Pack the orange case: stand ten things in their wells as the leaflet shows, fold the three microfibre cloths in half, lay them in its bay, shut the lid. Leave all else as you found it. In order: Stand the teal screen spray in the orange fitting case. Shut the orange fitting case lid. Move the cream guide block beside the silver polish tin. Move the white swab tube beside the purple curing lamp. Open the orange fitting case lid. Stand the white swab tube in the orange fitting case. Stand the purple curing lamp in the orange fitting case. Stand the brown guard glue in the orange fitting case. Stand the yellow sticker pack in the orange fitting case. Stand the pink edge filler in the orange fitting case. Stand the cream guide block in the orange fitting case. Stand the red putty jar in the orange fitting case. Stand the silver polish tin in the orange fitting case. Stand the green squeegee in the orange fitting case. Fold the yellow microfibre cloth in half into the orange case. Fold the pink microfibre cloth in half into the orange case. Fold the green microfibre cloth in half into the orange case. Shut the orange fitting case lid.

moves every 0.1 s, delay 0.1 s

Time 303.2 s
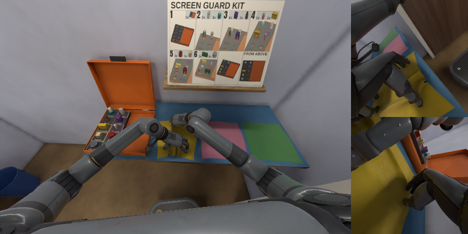C551 R504651360498588547400494507022t517527623i525566624m506566625r486566621e585613270 L500651317502600505400502508096t517514621i529394623m506393624r482393621e410608264 E495550

Lt500499500
hold
hold
hold
hold
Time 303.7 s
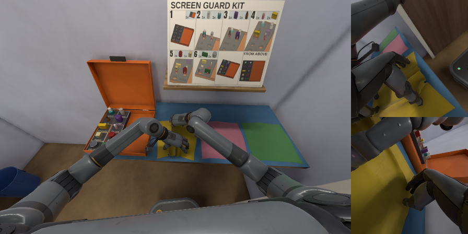C551 R504651360498588547400494507022t517527623i525566624m506566625r486566621e585613270 L500651317502600505400502508096t517513622i529394623m506393624r482393621e410608264 E495550

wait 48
L500499500500500503500
L501498500501500505500
L501499500
L500501500500500501500
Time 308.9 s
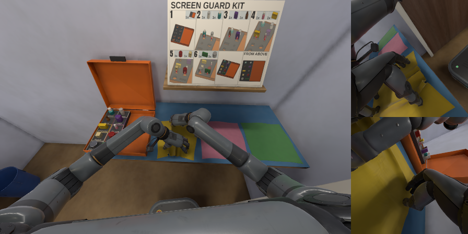C551 R504651360498588547400494507022t517527623i525566624m506566625r486566621e584613270 L500651318498600506400497508096t517513622i529394623m506393624r482393621e410607266 E495550

L500502499
L500502499
hold
hold
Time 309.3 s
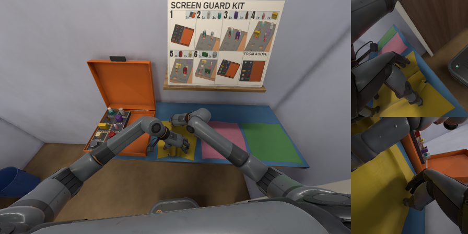C551 R504651360498588547400494507022t517527623i525566624m506566625r486566621e585613270 L500652318498600506400497508096t517513622i529394623m506393624r482393621e410607266 E495550

hold
L501501500
L503501500
L504501499
L504502499m500498500
